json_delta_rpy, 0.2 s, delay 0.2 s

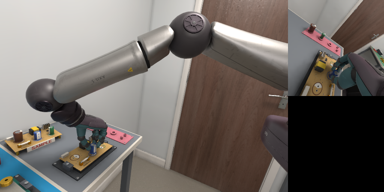R 649 39 52, -7 -6 -100, -30 -95 8, 12, tips 15 33 124, 24 59 125, 5 61 125, -10 43 56, -22 42 51. Camera 388 404 358, 26 -93 -26, -95 -30 12

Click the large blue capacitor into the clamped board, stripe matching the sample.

{"arm": {"position": {"x": -1.0, "y": -1.0, "z": -6.9}, "rotation": {"roll": -0.1, "pitch": -0.2, "yaw": 0.1}, "grip": 0.00}}
